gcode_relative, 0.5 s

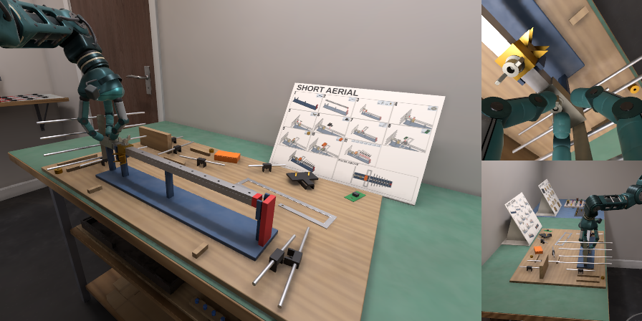R 510 245 131, 0 6 -100, -36 93 6, 17, tips 0 -15 151, 17 10 153, -14 8 151. Base. Camera 210 -362 315, 78 50 -38, 56 -83 5

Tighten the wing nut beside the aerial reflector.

G91 G1 X0.3 Y-2.3 Z0.8 A2.5 B-1.3 C12.8 S18.4
M100 (thumb) 0.0 -6.8 3.7
M100 (middle) -1.1 0.9 0.7
